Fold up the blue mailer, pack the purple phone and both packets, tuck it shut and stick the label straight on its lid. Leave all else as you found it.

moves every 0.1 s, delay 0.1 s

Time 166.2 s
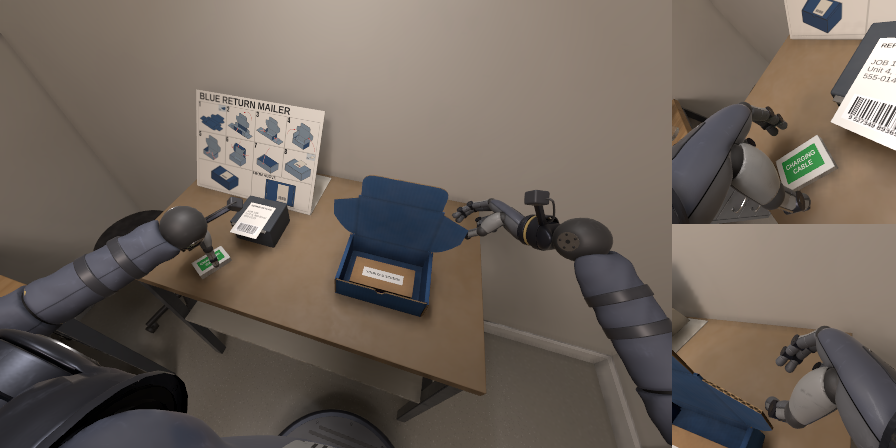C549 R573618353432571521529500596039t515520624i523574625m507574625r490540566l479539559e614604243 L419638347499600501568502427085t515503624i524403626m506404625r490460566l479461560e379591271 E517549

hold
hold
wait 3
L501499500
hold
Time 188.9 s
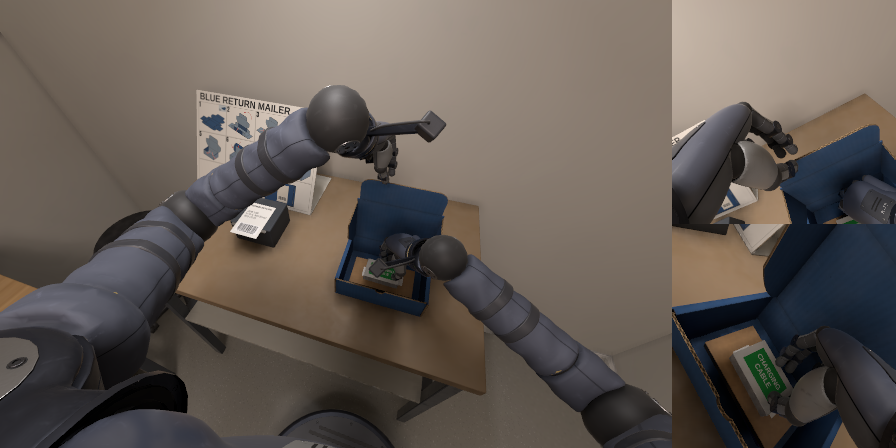C549 R534638336499600501478499597033t515526623i524573625m506574625r490540565l479539559e598609259 L524579352525596510471518406005t515464625i524446626m506442625r490460566l479461559e438583327 E517549

Rt500488501 Lt500495500m500505500
Rt499488501i500503500 Lm500505500
Rt499488501i500504500 Lt500492497i499504499m500503498
Lt502478491i497510496m499508495r500499498l500500498
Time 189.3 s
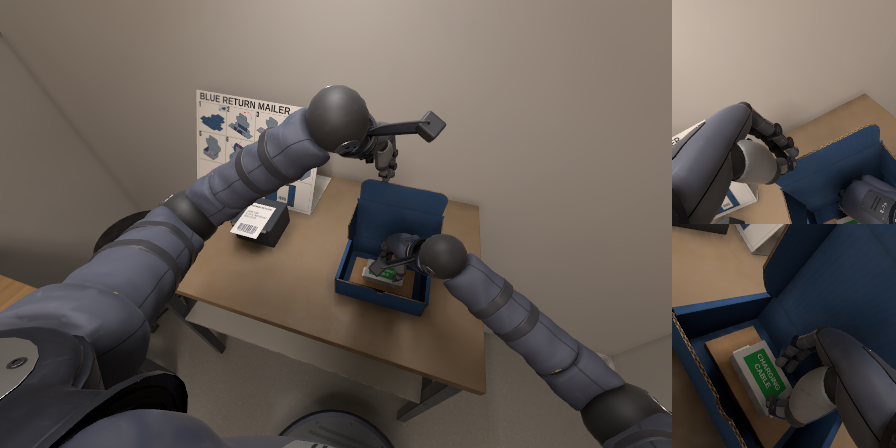C549 R534638336499600500477500597037t515521624i524573625m506574625r490540566l478539560e598609259 L524579352525596510471518406000t515459625i524449625m506448625r490460566l479461559e438583326 E517549

Rt499489501 Lt502478491i497511496m499508495r500500497l501500497
Lt501489496i498506498m499504499l501499497
Rt499489501 Lt500499499i499502499m500500501r500500497l501499497
Lr500500497
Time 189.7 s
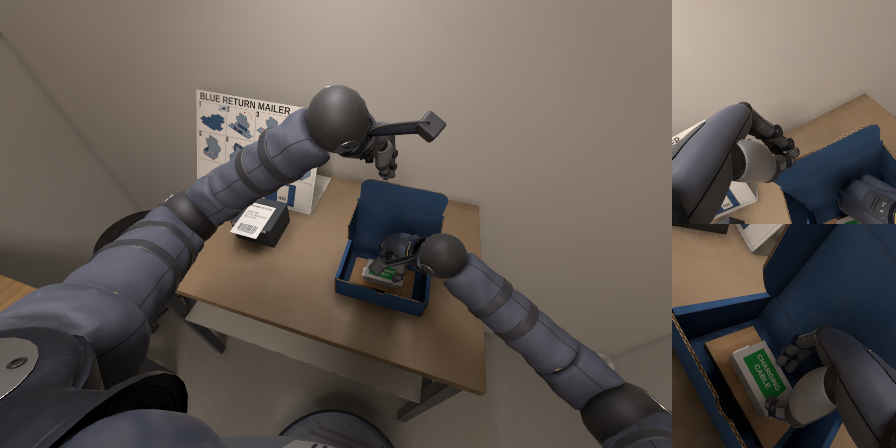C549 R534638336499600500477500597040t515520624i523575625m506574625r490540566l478539560e598609259 L524579352525596510471518406000t515455624i525450625m506449624r491460563l479461557e438583326 E517549

L500500500m500500499l500500498
Lr499499498l500499499
Ri501501501 Lr499499499
Rt499493500 Lm500501500
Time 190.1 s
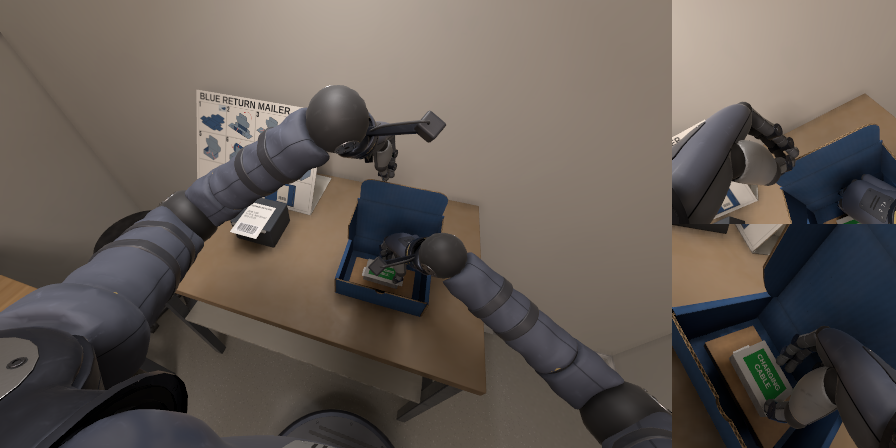C549 R534638336500600500478500597044t515517625i524576625m506574625r490540566l478539560e598609259 L524579352525596510471518406000t515457624i524450625m506448624r490459560l479459554e438583326 E517549

Rt499494500i501500501 Lr500500501l500500501
Rt499496500 L500502502l500501501
Rt499498500 L502507507
Rt499500500 L503512510
Ri500499500 L502513506e495503498
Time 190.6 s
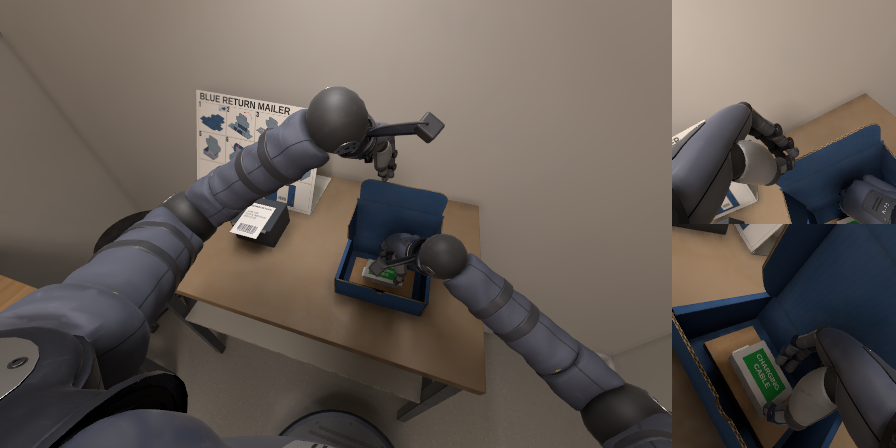C549 R534638336499600501478499597046t515514625i524576626m506574625r490540566l478539560e598609259 L524580353525596510471518406000t515457624i524450625m506448625r490459561l478460555e438584326 E517549

Rt499502501 L499510499
L496508491501500500500t501495499
Rt500504500i499499499 L495509486502500500500t502480492i496511496m499509495
Rt500504500i499498499 L495510484502500500500t503475488i495516494m499513493r500499499l501500499
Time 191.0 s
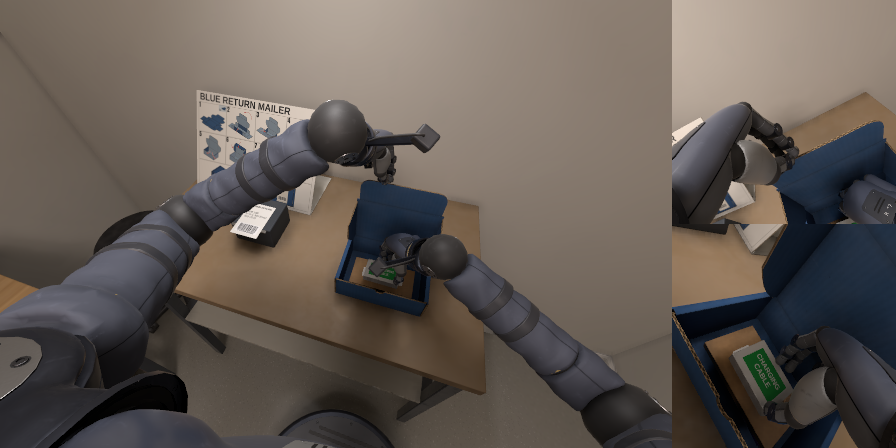C549 R534638336499600500478499597045t514515625i524576626m506574625r490540566l478539560e598609259 L524584352526596512471519406000t515455623i525449626m506447625r490459561l478460555e436585326 E517549

L495511484501500500500t502481492i496514495m500510495
Rt501504500i500498500 L495512485501500500500t502487495i497510496m501507497
Rt501504499i500498500 L494514486503500500500t502493497i498506498m501504498
L495518486508500498500t501497499i498503499m500502499r500500501l500500501
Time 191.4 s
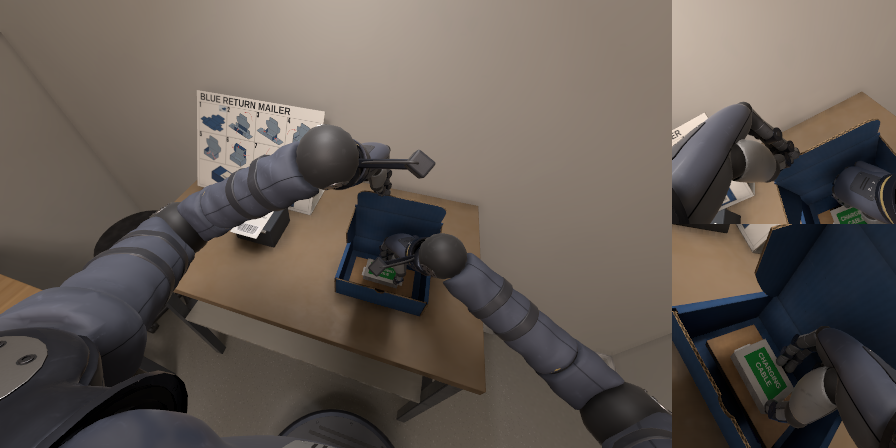C549 R534638336500600499478500597043t514517625i523575625m506574625r490540566l478539560e598609260 L522585345527595516471524407000t515453623i525451625m506448624r490458560l479460554e433588324 E517549

Rt501505499 L496522488510499497500r500501502l500500502
L497526492508499498500
Rt502506500 L498528496506500499500
Ri500497500 L499525497504500499500r500500501l500500501
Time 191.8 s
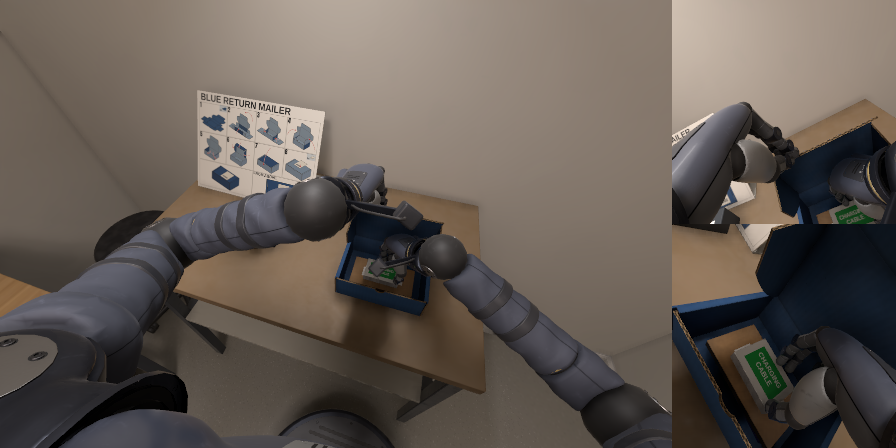C548 R534638336500600500478500597042t514518624i523575625m506574625r490540566l478539560e598609260 L520590339531591529473538411000t515455624i524450626m506447624r490459562l479460556e428594320 E517549

L499523498503500500500e489508490
L500522500e490506492
Rt501506500i500498500 L500519502500500500500i499504498
L500512502t501494497m500503499
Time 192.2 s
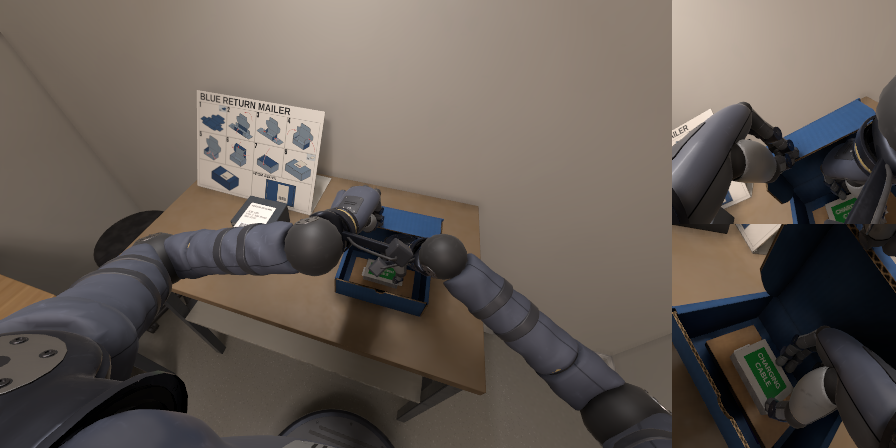C549 R534638336500600500477500597041t515519624i524574625m506574625r490540566l478539560e598609260 L520599337532589534473543414000t515455624i524450626m506448624r490459562l478460557e424598315 E517549

Rt501505499 L500501502498500500500t501492497i498504498
L501486504494500502500
L502473507491500503500t502490496i498503498m499504498r500500499l501500499
L503472510487500504500t502488496i499504498m499505498
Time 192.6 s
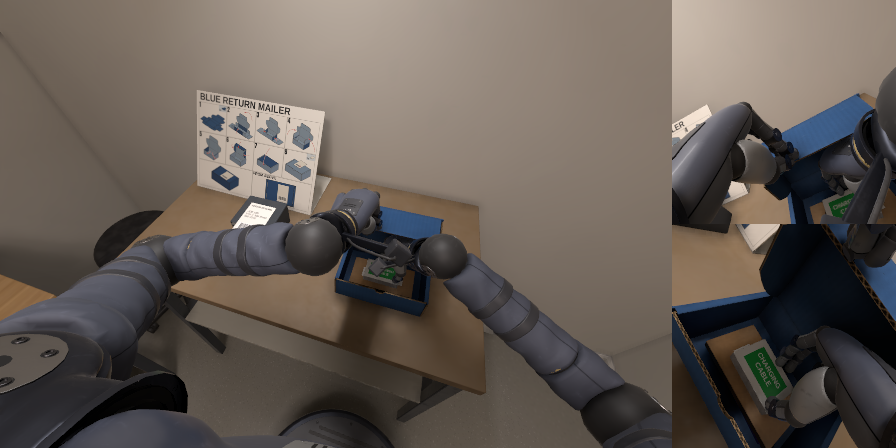C549 R534638336500600500477500597039t515520624i524573625m506574625r490540566l478539560e598609259 L520599338531590530473539412000t514456624i523452625m506448624r490459563l478460557e425597315 E517549

Rt501503500 L504475511485500505500t503487496i499505498
Ri500500501 L503477509485500505500t503487495
Rt500502500i500501500 L502482506486500504500t503489496i499504498r500500499
Rt500501500 L501491503t502490496i499503498
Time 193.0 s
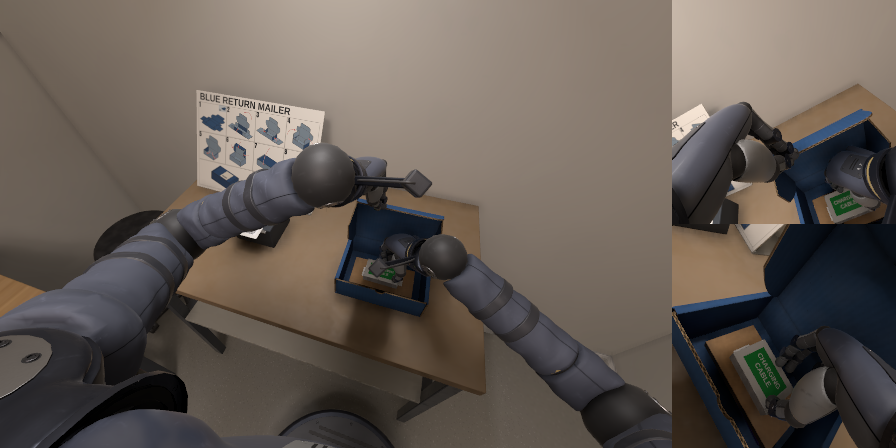C549 R534638336499600500477500597037t516521624i524573625m506574625r490540566l478539560e598609259 L520587340525596511471518406000t514455624i524452625m506448625r490459562l479460556e434589323 E517549

L500498502498500501500
Rt500500501
Rt500499501 Lt502488496i498504498m500505498
Ri500501501 Ll500500499
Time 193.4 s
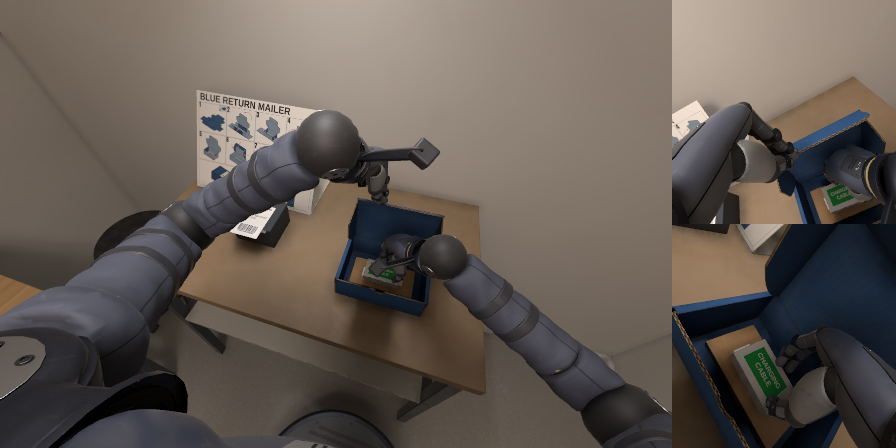C549 R534638336499600500477500597037t515522624i524573625m506574625r490540566l478539560e598609259 L521585341523597504471511405000t514455624i524452625m506448624r490459561l479460556e437587325 E517549

Rt500498501 Lt501494498i499501499m500502499r500500497l500500498
Lt501500499i501498500m500499500
Rt500497500i500502500 L500501502r500499500
R501508499i500503500 Lt501498499r500500502l500500501
Lm500501500l500500502
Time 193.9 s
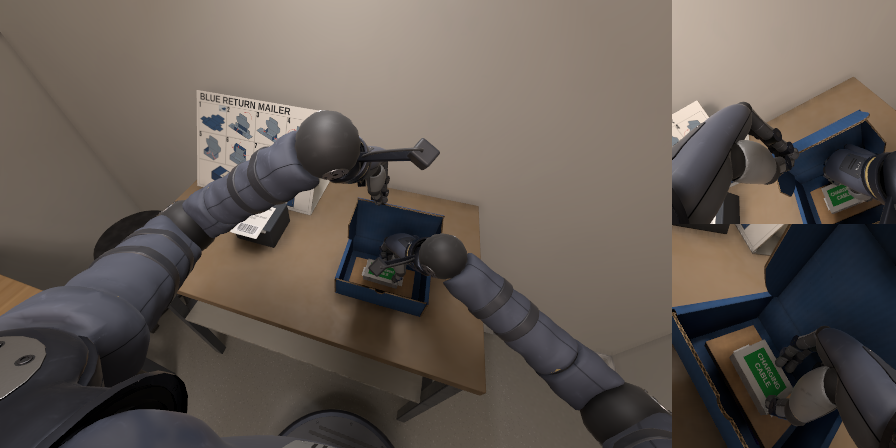C549 R534638336499600500477500597037t515522625i524573625m506574625r490540566l478539560e598609259 L520585341523597504471511405000t514457624i524452625m506447625r490459559l479460554e436587325 E517549

Rt500496501 Ll500500501
Ri500504501 Lt500497499
R500500493t499496501 L503501505499500500500t500501499i502493502m500497500l500500501e500496502
R498489484500502499500 L506501510498500501500t500513501i502485502m500488501r500500502l500500502
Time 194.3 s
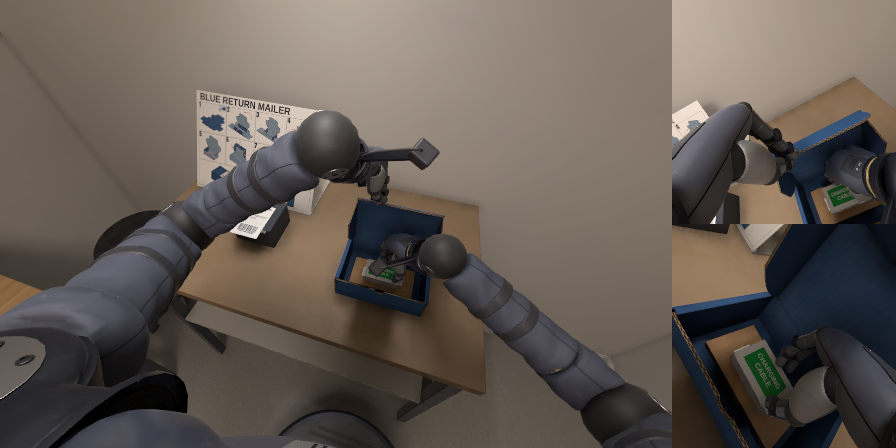C549 R534638335500600500477500597038t515521625i523574626m506574625r490540566l478539560e598609259 L521585341523597504471511405000t514457624i524452625m506448625r491459561l478460555e436587324 E517549

R498477474500507500500i500501500 L507501513497500501500t500523501i502477502m500480501r500501503l500500503
R500470466500512500500t500501499i500498499 L507501512497500501500t500523500i502479499m500481500r500501503l500500502
R509475463500510500500 L507500511497500501500t500514500i500485499l500500502
R523483464500505500500e522494480 L507500512497500501500t501506500i498494499r500500502
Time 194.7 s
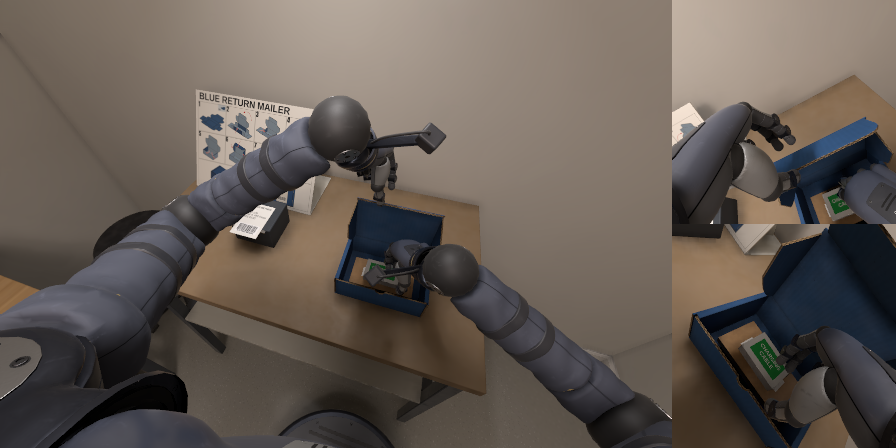C549 R534628323500600500489500599042t515518625i523575625m506575625r490540566l478539560e598610257 L523585346521598499470505405035t514478624i526429626m506427626r491460564l478460558e438585325 E517549

R535491468499499500500 L508501513497500500500m500499500l501501502
R541495473499494499500 L509501513497500501500t501500500l501501501
R540497481500490499500 L507502510497500502500t501499500
R535498491501486499500 L505504506497500502500
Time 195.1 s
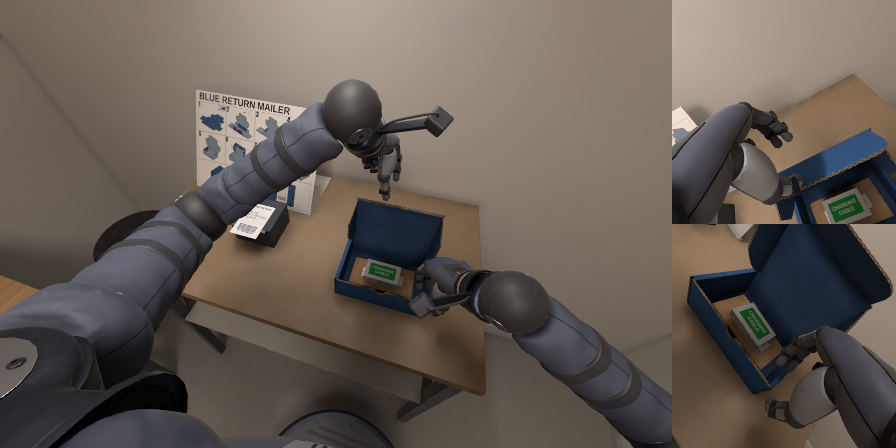C549 R549624310500600500486500599041t515519624i524575625m506574625r490540566l478539560e612606244 L527586352519598494470500405042t514482624i524425626m506425625r491460566l479461560e442583326 E517549

R530499498501483499500 L504505503496500502500
R527499501501483499500 L503506502496500502500
R527499502502483499500 L503506501496500502500
R526499502502483499500 L503506500496500502500
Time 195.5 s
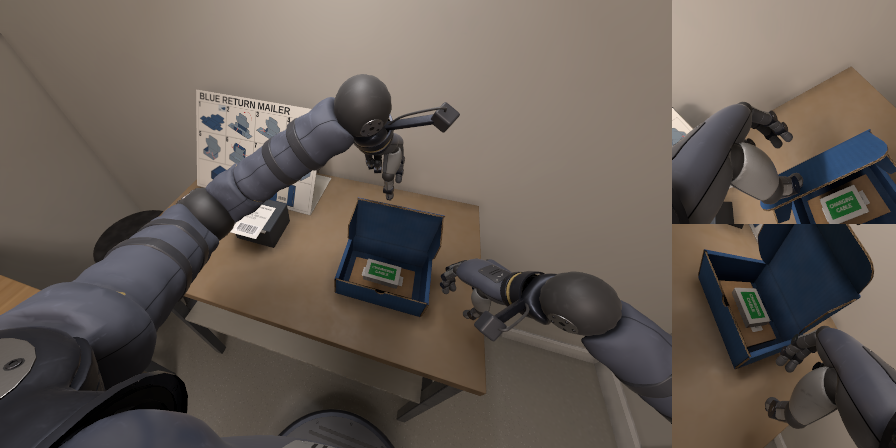C549 R562623309502600502461499592041t515519624i524575625m506575625r490540566l478539560e625594230 L528588353516598488470493405041t515481624i524425626m506425625r491460566l479461560e445583327 E517549

R526499502502484499500 L503505500496500503500
R526499502502484499500 L503505500496500503500
R519499502501488500500 L502504500
hold
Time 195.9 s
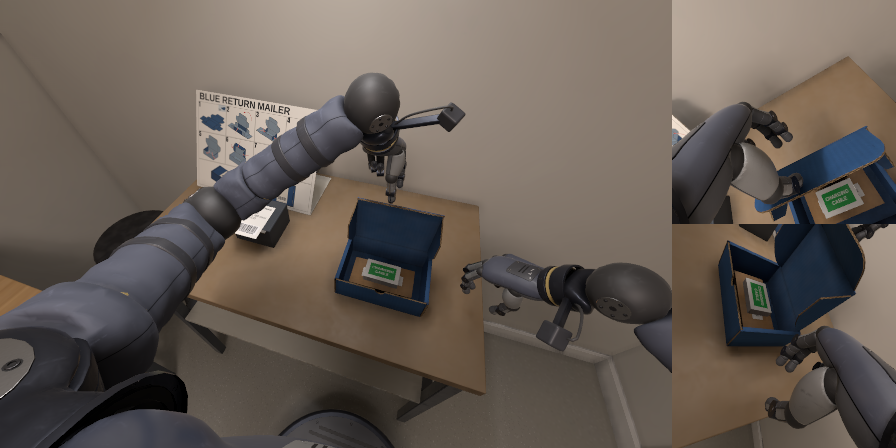C549 R574623310502600506440497580041t515519624i524575625m506574625r490540566l478539560e631585223 L530590353512598482471486405041t515481624i524425626m506425625r491460566l479461560e448582327 E517549

hold
hold
hold
hold
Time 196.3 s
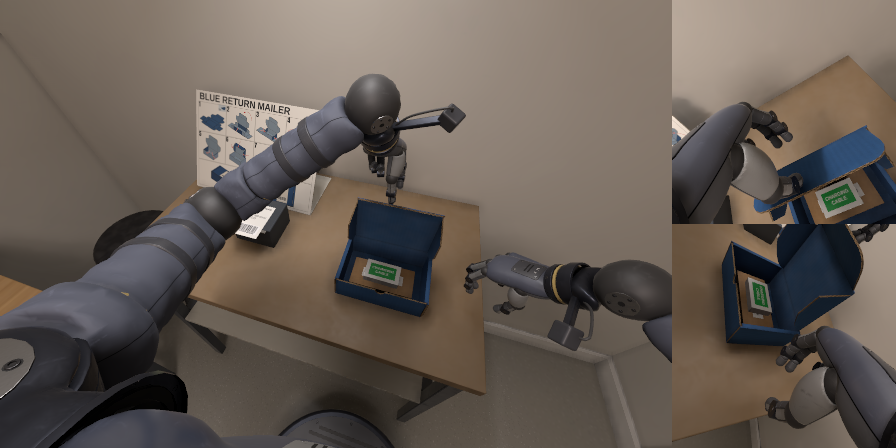C549 R574623310502600506438497579041t515519624i524575625m506575625r490540566l478539560e632583222 L530590352513598482471487405041t515481624i524425626m506425625r491460566l479461560e448582327 E517549

hold
R499500499 L500500499
hold
hold
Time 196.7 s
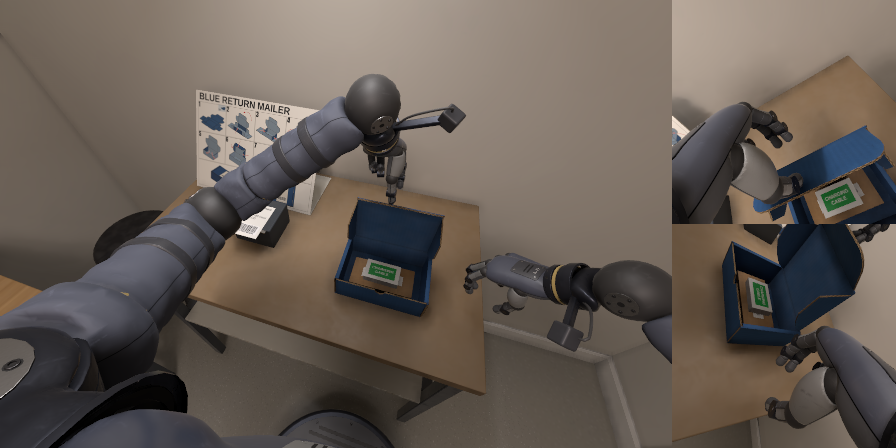C549 R574623310502600506438497579041t515519624i524575625m506575625r490540566l478539560e632583222 L530590352513598482471487405041t515481624i524425626m506425625r491460566l479461560e448582327 E517549

hold
L499507491497500501500
L497516484494500502500e495503499
L497522485491500503500e492500500
L497524489490500503500e494504498
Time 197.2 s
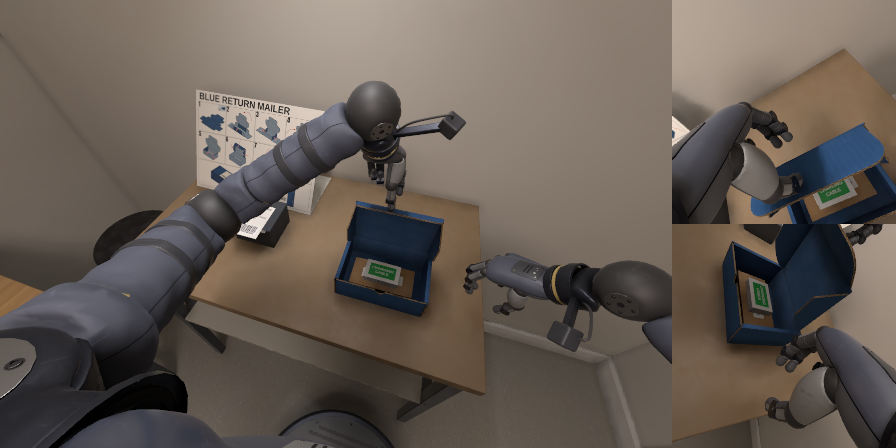C549 R574623310502600506438497579041t515519624i524575625m506574625r490540566l478539560e632583222 L529594348511597478471482406041t515481624i524425626m506425625r491460566l479461560e447583327 E517549

L497526491492500502500e496510495
L497528492496500501500
L496526489503500499500t500498500
L495522486510500497500
